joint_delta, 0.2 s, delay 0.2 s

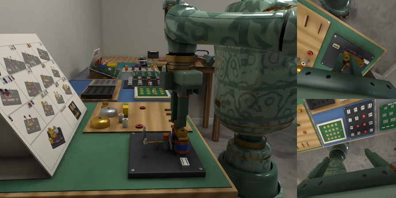R joints 131 58 -79 122 -110 145 -164, 331 -245 302, 0 0 -100, 0 -100 0, 110. L joints 78 81 -68 123 -129 113 -159, 385 376 71, 0 0 -100, -29 96 0, 21. Torso joints 293. Base. Camera 488 893 266, -6 -96 -27, -100 6 1

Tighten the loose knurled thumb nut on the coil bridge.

R500499500500500500501500 L502502497501500494428496 B500500500
